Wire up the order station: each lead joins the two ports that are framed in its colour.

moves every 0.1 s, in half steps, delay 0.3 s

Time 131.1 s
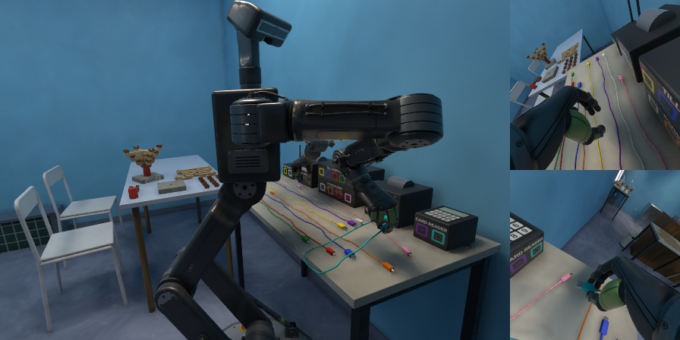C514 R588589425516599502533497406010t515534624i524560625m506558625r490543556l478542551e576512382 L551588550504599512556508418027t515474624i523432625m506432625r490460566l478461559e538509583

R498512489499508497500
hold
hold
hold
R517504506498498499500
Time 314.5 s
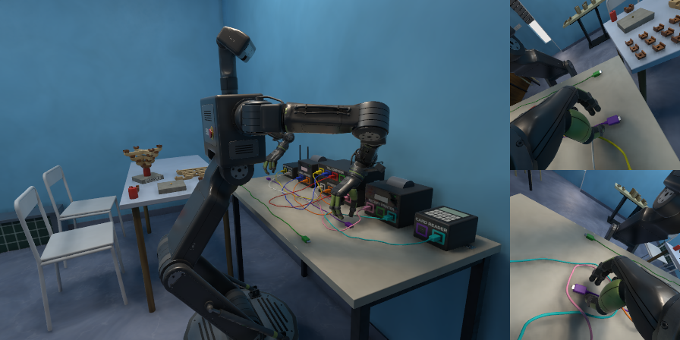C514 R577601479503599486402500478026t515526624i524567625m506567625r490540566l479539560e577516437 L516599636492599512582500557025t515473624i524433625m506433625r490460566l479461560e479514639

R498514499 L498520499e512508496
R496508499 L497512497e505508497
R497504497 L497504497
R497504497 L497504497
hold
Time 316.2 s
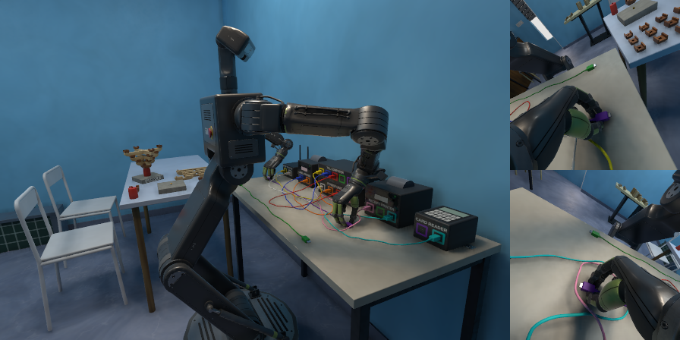C514 R578607476502599486402499478014t515532624i524561626m506561625r490540566l479539560e577519437 L514608638491599511581501559012t515466625i524438625m507439625r490460566l479461560e481518638

Rt502520493i499490496m499493496r500500497l500500497 Lt503475490i498512496m499508496r500500497
R503500499t503526490i498487495m499489495l501500497 L500500500t503473489i498513496m499511495l500500497
R501490498t503523491r500500497 L498492499r500500497
R499478497t503523491r500500497l501501497 L499480497r500500497l501499497
R499462496500498500500 L500462494502502501500
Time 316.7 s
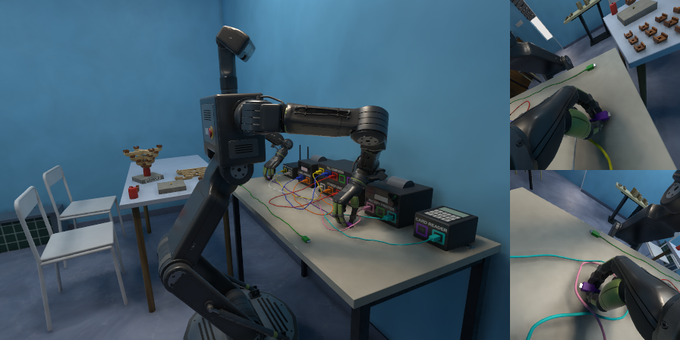C514 R578607477503599486402499478010t515534624i524560625m506559624r490540564l478539558e577519437 L514608638491599511581500559009t515463624i524438625m506440625r490460564l479461558e481518638

R501450490500494500500t503523491i497486496r500500497 L503446486502506501500r500500497l501499498
R508438482500482500500i497486495m500490495r500501497l500500498 L508432469500516500500t502483494i499510497m500508497l500500498
R513430473498470499500 L514422452500526500500m500507497r500500497l500500498
R517426470498464499500t503524490r500501497l500500498 L519418443501530503500l500500498
R517428468497464501500 L521420439501530503500t502480492i498511496m499509496r500499498l500499498
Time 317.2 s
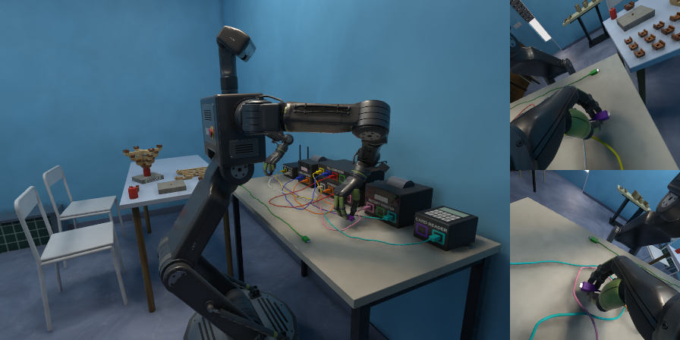C514 R578598475503599486403500475009t515535624i524560626m506558624r490540560l479540555e577515435 L515599636492599512583500556009t515463624i524438626m506440625r490460560l479460554e479515639

R517436470497464501500t502517494i498489496m499493497r500501498l500501498 L523428432501532503500t503477491i497513496m499510496e535468489
R515444469497464501500 L525440426501532503500t503475489i497514495m499511495r499499499e546466484
R516448465496464499500r500501499e490466486 L527456420501534503500t503478491i498512496m499510496r499499499l500499499
R519454462496466499500r500501499l500501499 L528470417501534503500t503476490i498514495m499511495
R522470461497466501500 L529482413499534502500t503478492i498513496m499510496r500499499
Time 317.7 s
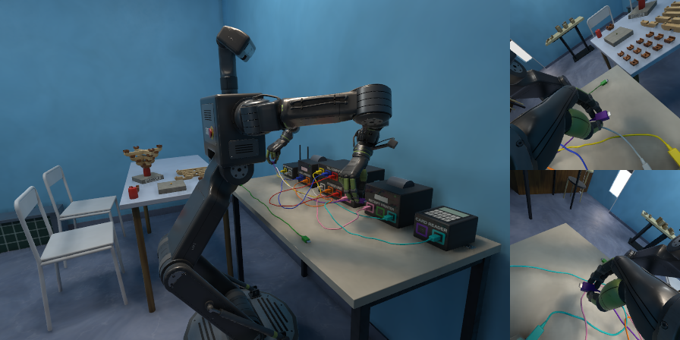C514 R583580468508599488417499444009t515534624i524559626m507558624r490541557l478541552e574505429 L521579619495599515596501529009t515463624i524438626m506440625r490459557l479459552e482506638

R522488461497464501500 L531492409499534502500t502481492i498511496m500508496r500499499e581484454
R522496461496464499500 L532498405500534500500t502482494i499510497m500508497r500498499e588478441
R522498461496464499500 L532498405500534500500i499511497e586486434
R520508458498464499500 L531500407499534502500
R522518459498464499500 L531500407499534502500e578494419
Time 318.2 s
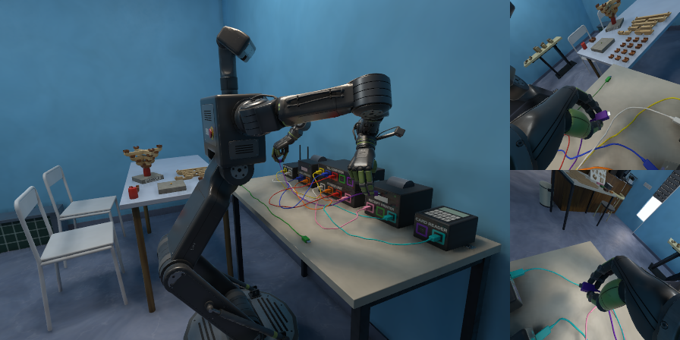C514 R589572457512599489441498419009t515534624i524559626m506558624r490542556l478542551e571499423 L530573596498598518600502497009t515463624i523438626m506441625r490458556l478458551e501501629

R521530463498464499500 L531500407500534500500t502481493e573484409
R517538468498464499500 L531498409500534500500i498511496m499509496e562486409
R514548471496464499500t502519494r499501500 L531498409500536500500
R513554473496464499500t503521492i498487495m499491496e489530482 L531498409500536500500
R515560474498464499500t503524491i498486495m499490496e484540478 L529500413499534502500e542528415
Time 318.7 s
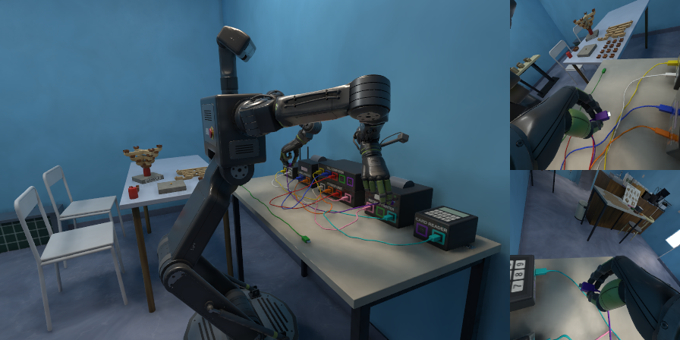C514 R596578446515599492472497404009t515534624i524559626m506558624r490542556l478542551e567500416 L539574570503598518593504464009t515463625i524438626m506440625r490457556l478458551e523497608

R515562474498464499500t503525490m499490495e483546475 L528500417501534503500e533548427
R523556481498468499500i497486495e489542484 L526498424500534500500e526558435
R529548489498474499500m499489495e494536494 L522500436500534500500t503480492i498512496e517554443
R534528501501486498500e506520508 L517500449500530500500t503478491m500510495e512526447
R533512509501496498500e515506518 L512500460500526500500t503477491i498513496e510504451
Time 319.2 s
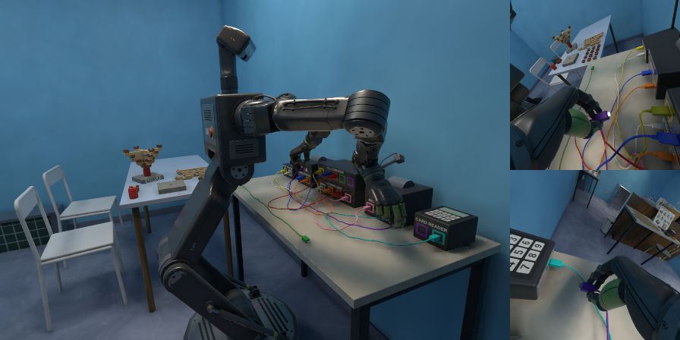C514 R601595438517598495505494400009t515534624i525559626m506558624r489543556l478542551e563509410 L548574545507598517576506436009t514463625i524438626m506440625r490457556l478458551e536502584

R525504513 L506498475500520500500e506496464
R516502510 L503498486501514498500t502481492i498511496m499509496e503496480
R509498505 L500498494501508498500t502481493e501494484
Le501498492
hold
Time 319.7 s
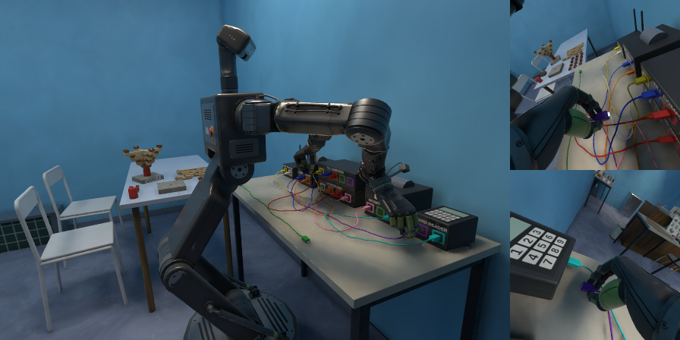C514 R610601439518598497515494401009t515534624i524559626m505557624r489543556l478542551e565514413 L553574533510598515558507419009t515463624i524438626m507440625r490457556l478458551e539509571

R497494501
hold
hold
R497496503 L497500503
L496500505
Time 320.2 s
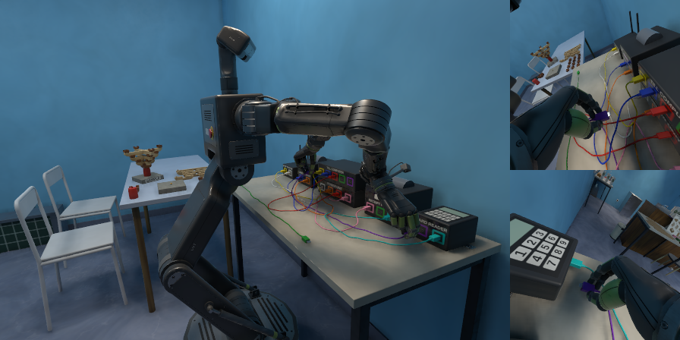C514 R611601439518598497514494401009t515534624i524559626m505557624r489543556l478542551e565514413 L553574532511598515556506418009t514463624i524438626m506441625r490457556l478458551e539508570

R497496503
hold
hold
hold
R514498503500492500500
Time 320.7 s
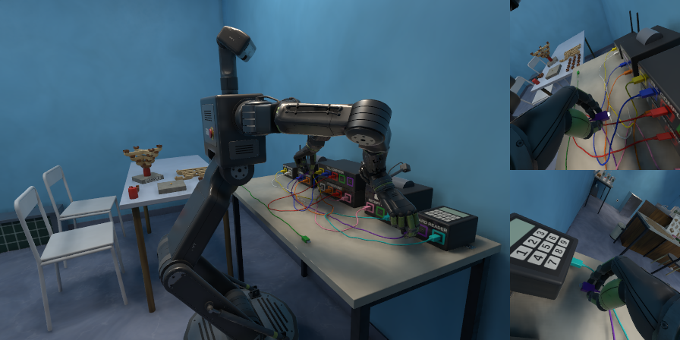C514 R610601440518598497514494401009t515534624i524559626m505557625r489543556l478542551e566514413 L553574533511598515557506418009t514463624i524438626m506441625r490457556l478458551e539508571

R528496505500486500500
R528496510
R525496513
R518498510
R511496506
R505494504
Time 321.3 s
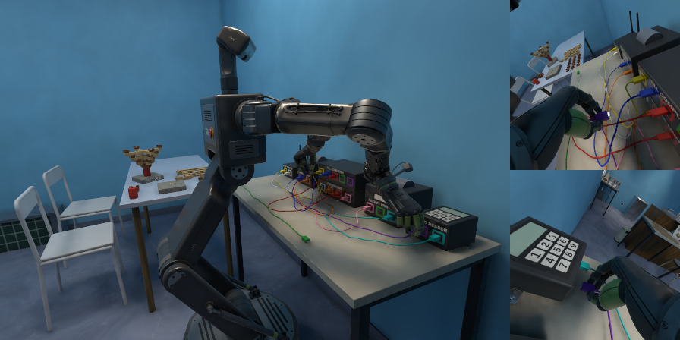C514 R615601441518598498520494402009t515534624i524559626m505557625r489543556l478542551e566514415 L553574533511598515557506418009t514463624i524438626m506441625r490457556l478458551e539508570

R501494504
R500492506
R500492506
R503494505
R503496503
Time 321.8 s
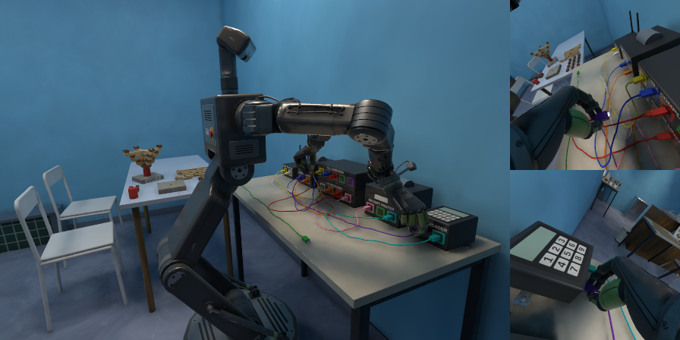C514 R618601442518598498520494402009t514534624i524559626m505557624r489543556l478542551e568514417 L553574533511598515557506418009t514463624i524438626m506441625r490457556l478458551e539508570

R505496504
hold
R504496506
hold
R504496506501498498500
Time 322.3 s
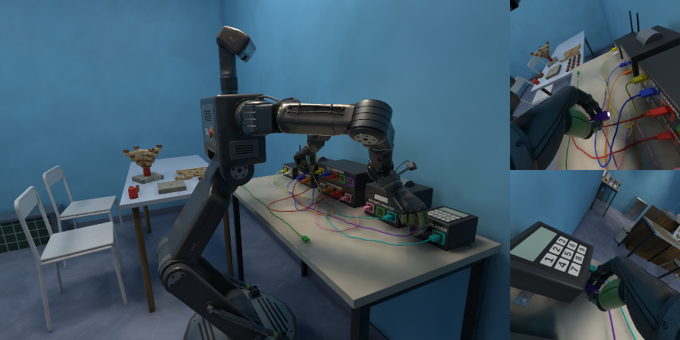C514 R619600442518598498520494402009t514534624i524559626m505557624r489543556l478542551e568514418 L553574533511598515556506418009t514463624i524438626m506441625r490457556l478458551e539508570

hold
hold
R506494508
R508492513
R511492516
R513492519
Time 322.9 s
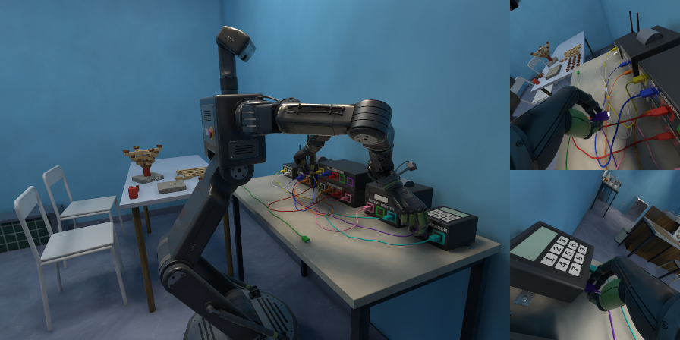C514 R619601442518598498520494402009t513534624i524559626m505557624r489543556l478542551e568514418 L553574533511598515557506418009t514463624i524438626m506441625r490457556l478458551e539508570

R514492520
R516492522
R518494521
R520492517
R518492515
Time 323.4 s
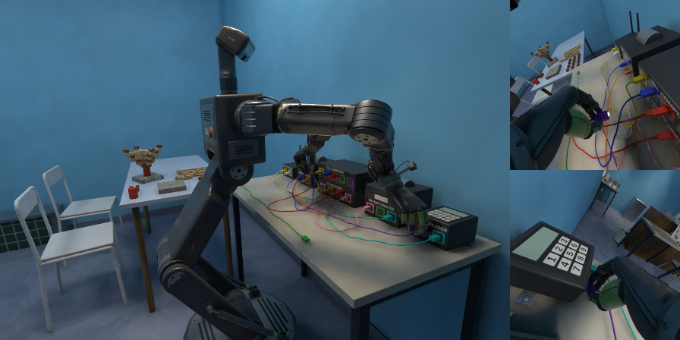C514 R619600443517599497520493402008t513535624i524560626m504558625r489543556l478542551e569514419 L552574532511598515556506418009t514463624i524438626m506441625r490457556l478458551e539508570

R518492515
hold
hold
hold
R504496506501498498500t505521492i497486495m501490496r500500501l500500501 L497504514499504502500
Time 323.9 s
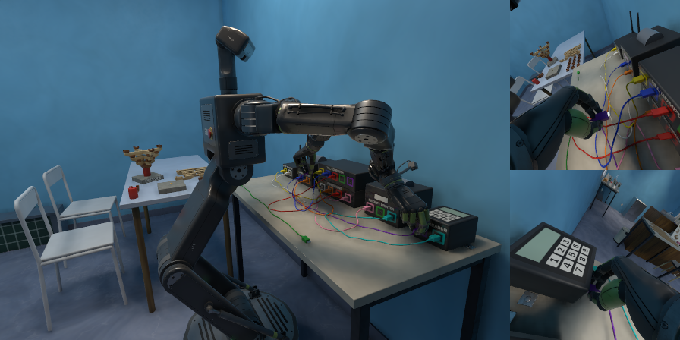C514 R620600443517599497520494402008t513536624i524560626m504558625r489543556l478542551e570515420 L552574533511598515557506418009t514463624i524438626m506441625r490457556l478458551e539508571

R496496501500500500500t503509497i498494497m501497498r500499502l501499504 L494510530499510502500e497512528
R494496500t502495500i499504499m501507500r500499505l501498506 L492516542497516501500e495518540
R496496501t501490500i500507499m501510500r500498505 L489518545498516499500e492514542
R494488498t501489500i500508499m501511501 L488514536500514500500e492512535
R489476496t501492501i500506500m502509501r500500502l500500502 L490506524500510500500e494512523
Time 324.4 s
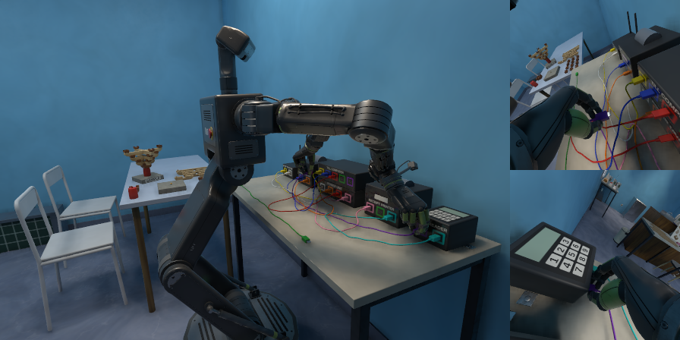C514 R620600443516599497520493402009t514535624i524561626m505558625r490543557l478542552e570514420 L552575536511598515554507416009t514463624i524438626m506441625r490457556l478458551e538509574

R479468493t500497501i500502501m501503501r500500502 L494502511
R465462490m500499500l500500502
R440460490499504502500t500501500i500498500r500500502
R417462495499508502500r500500502
R410474516499510504500e492492487
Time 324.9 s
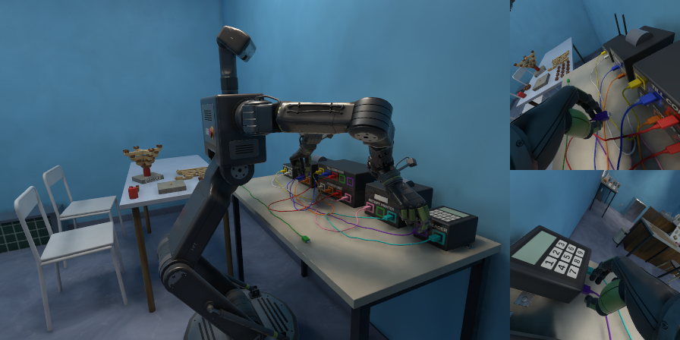C514 R618596443516599497520494402031t515524624i524570625m507571625r490541562l478540557e568513416 L551579544512599512544506410009t514463624i524438626m506441625r490457556l478458551e537512582

R409484539499514504500l501499501e511498512
R408492547499514504500r500499501e520502522
R406498540498514506500
R412496529498512506500
R421496522499510504500
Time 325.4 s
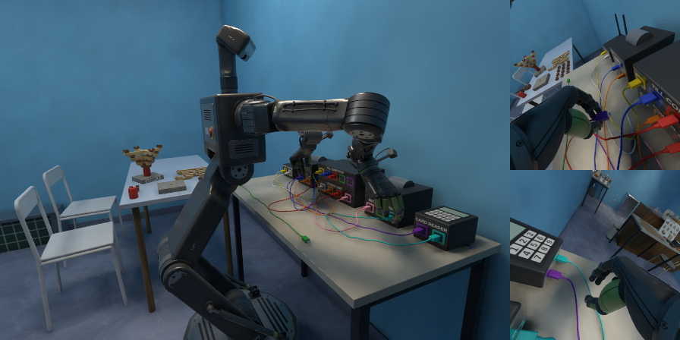C514 R597588445514599495512493401028t515525624i524568625m506569625r490541565l478540559e564510411 L550579543512598512544506410009t514463624i524438626m506441625r490457556l478458551e537512582

R439496517499508502500
R458496513499508502500
R477498507
hold
hold
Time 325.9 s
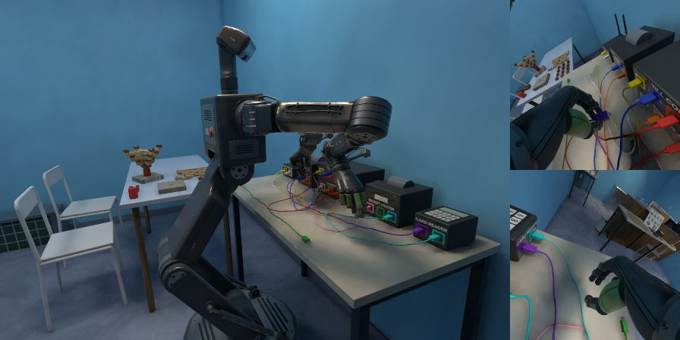C514 R576588452511599492503492400028t515525624i524568625m506569625r490540566l479539560e567512416 L551579543512598512544506410009t514463624i524438626m506441625r490457556l478458551e537512582

hold
B499497501
B497489505
B493478511
R500500494502500501500 B490467516
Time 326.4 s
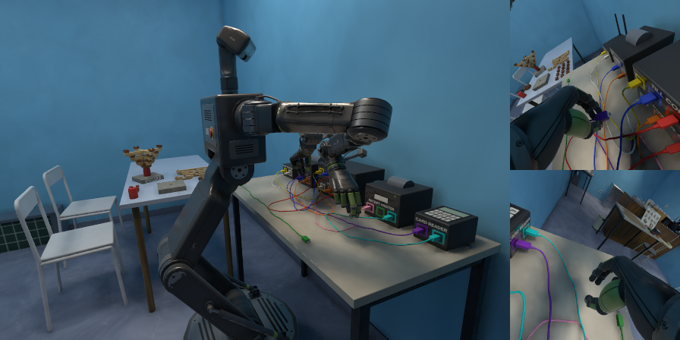C514 R573588453510599492501492400028t515525624i524568625m506569625r490540566l479539560e568513417 L551579543512598512544506410009t514463624i524438626m506441625r490457556l478458551e537512582

R499500491 B488457519
B486451522
B485448524
B485448524
B486451522
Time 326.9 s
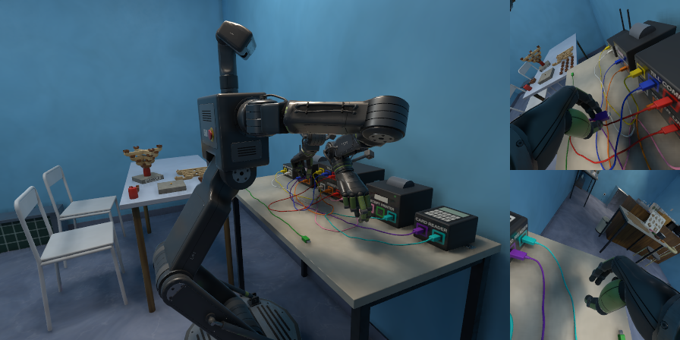C514 R577587442510599493506492400028t515525624i524568625m506569625r490540566l479539560e573513406 L550579531512598513549506413009t514463624i524438626m506441625r490457556l478458551e535512570

B487456520
B490464517
L496498505 B493474512
B496486506
hold
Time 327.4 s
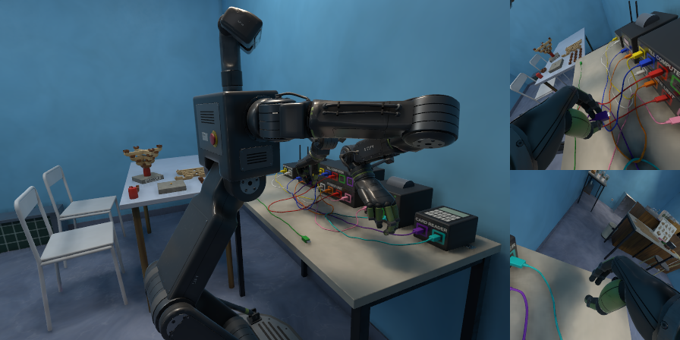C514 R587588423511599494514493401028t515525624i524568625m506569625r490540566l479539560e585513388 L552579509510598514556506417009t514463624i524438626m506441625r490457556l478458551e533512548

hold
hold
hold
hold
hold
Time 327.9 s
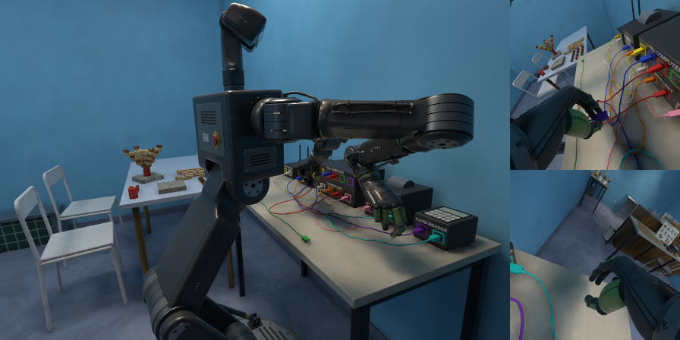C514 R588587421511599494516492402028t515525624i524568625m506569625r490540566l479539560e589513383 L552579507510599514557506418009t514463624i524438626m506441625r490457556l478458551e533512542

hold
hold
L516500510500502500500
L539502515500504500500
L563506521501504498500e503508492
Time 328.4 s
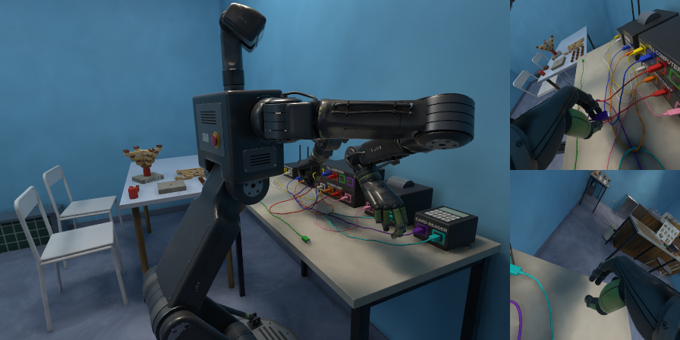C514 R589588419511599494516492402028t515525624i524568625m506569625r490540566l479539560e589513382 L553579505510598514557506418009t514463624i524438626m506441625r490457556l478458551e533512541

L576508526501506498500e504516489
R498498499 L576508526500506500500t503479492i498512496e506522483
L568508525t503477491i498513496m500510495e503518484
L552508522501502498500t503475490i498514496m500512495e503518486
L537504517t503474489i498515495e501518490
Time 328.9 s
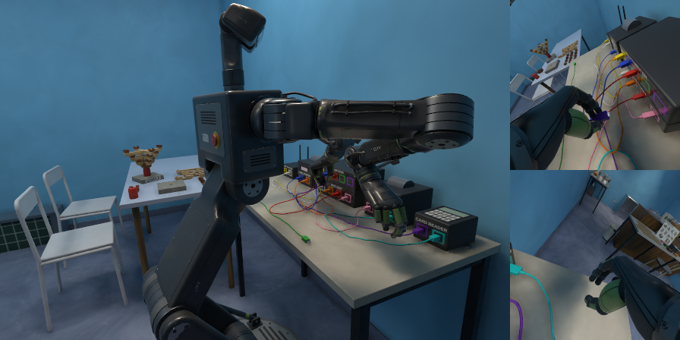C514 R589587420511599494516492402028t515525624i524568625m506569625r490540566l479539560e589513382 L568581511511598514554506416009t514463624i524438626m506441625r490457556l478458551e534514540

L524502510e501514492
L515500507t503477491i498513495m499511495
L507500504t502481493i498511496m499509496
hold
hold
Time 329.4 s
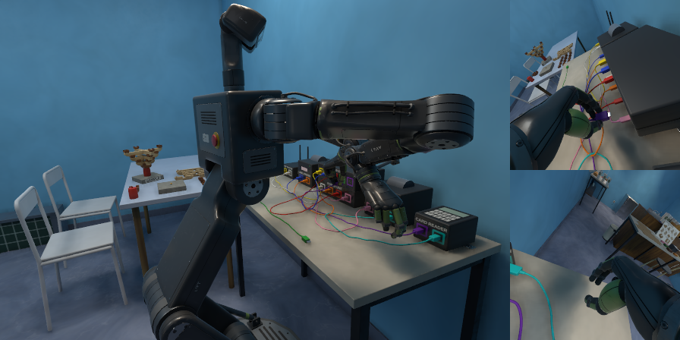C514 R589588420511599494516492402028t515525624i524568625m506569625r490540566l479539560e589513382 L580583515511598514553506416009t514463624i525439626m507441625r490457556l478458551e535518536

hold
hold
hold
L496498499
L497498497
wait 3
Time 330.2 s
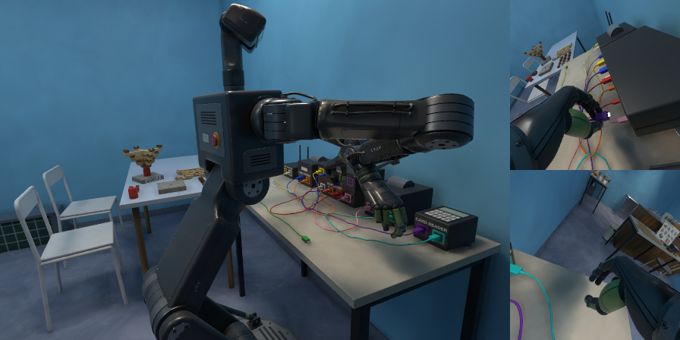C514 R589588420511599494516492402028t515525624i524568625m506569625r490540566l479539560e589513382 L581583515511598514553506415009t514464624i525439626m507441625r490457556l478458551e535519536

L508498507
L519500513498498499500e504508489
L523500514e501514490
L521498513e501510490
L516496510e504504487
L511496506
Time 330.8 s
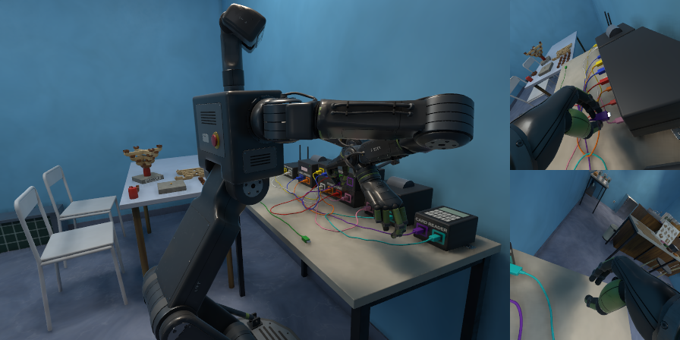C514 R589588420511599494516492402028t515525624i524568625m506569625r490540566l479539560e589513382 L583583516511598514554506416009t514464624i525439626m507441625r490457556l478458551e535519534

L506498502
L503496499
L503494497t503478492i497512496m499510496
L504492499t504476490i497513495m499511495
L504494501t504473489i497515495m499512494
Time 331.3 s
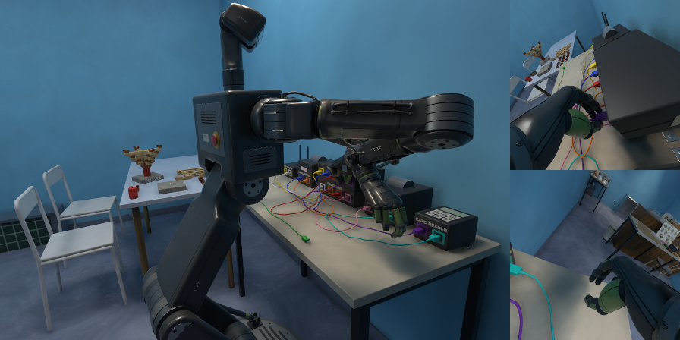C514 R588588420511599494516492402028t515525624i524568625m506569625r490540566l479539560e589513382 L587583518511598513554505416009t514463624i525439626m507441625r490457556l478458551e536520532

L503498503
L505498504
hold
hold
L508496503
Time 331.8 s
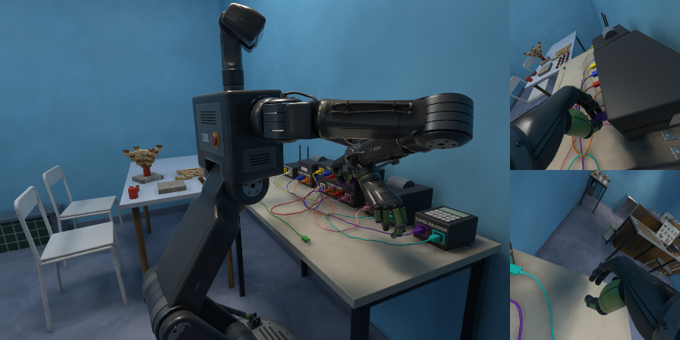C514 R588588420511599494516492402028t515525624i524568625m506569625r490540566l479539560e589513382 L588583518511599513554506416008t514463624i523438626m506441625r490457556l478458551e536520531

L512496502
L515494501
L516494501
L520496503
L520496503
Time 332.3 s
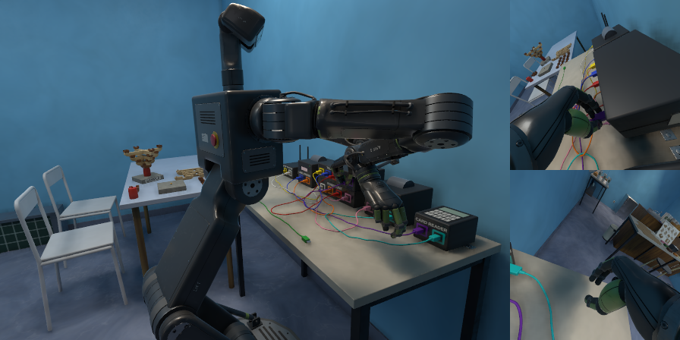C514 R588587420511599494516492402028t515525624i524568625m506569625r490540566l479539560e589513382 L588583518510599513554506416008t513462624i523437626m506440625r490457556l478458551e536520530

L518496504
L516496508
L518496510
L517496512
hold
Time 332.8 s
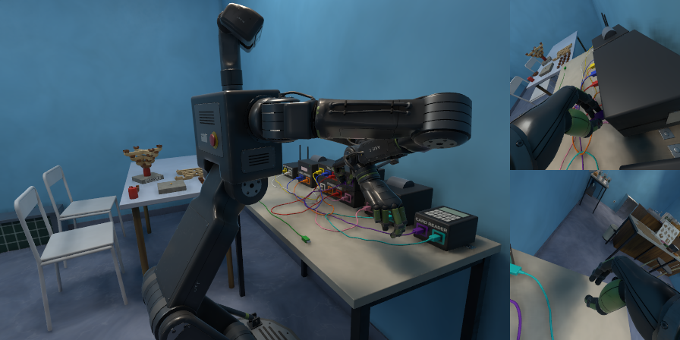C514 R588587419511599494516492402028t515525624i524568625m506569625r490540566l479539560e589513382 L589582517509599513555506416008t514461624i523435627m505440625r490457556l478458551e537520528

hold
hold
R498500506500506500500t500503500i500498500m500499500 L503498503501502498500t504480491i498516494m500512495r500501501l500500501
R493500508500512500500t500508498i500496499m500497499r500500499l500500498 L496498501500500500500t503493497i499508497m501505498r500502503l500500503
R485500514500518500500t500503500i500498500m500499500r501500500l501500500e510496520 L494498498t501508500i500499499m501496500r500501505l500501505
